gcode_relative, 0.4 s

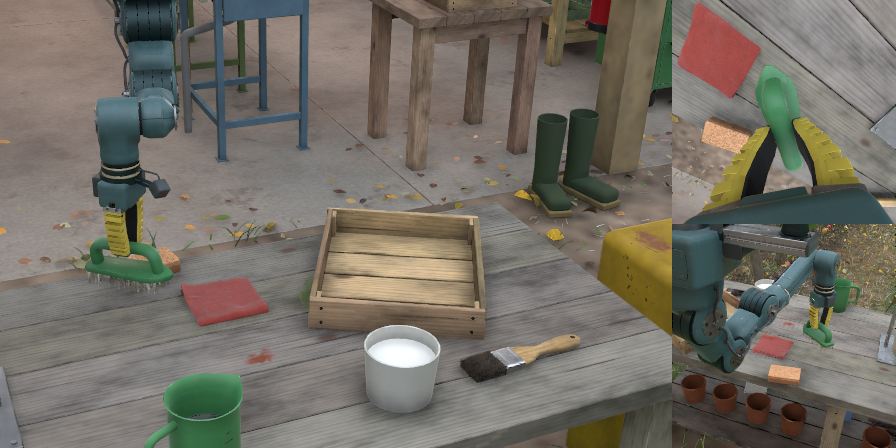R 182 488 147, 0 0 -100, 64 77 1, 21. Base. Camera 496 2033 983, -37 -81 -45, -91 41 2

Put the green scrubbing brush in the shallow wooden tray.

G91 G1 X-17.4 Y-0.3 Z-0.2 A0.0 B0.0 C1.0 S6.4
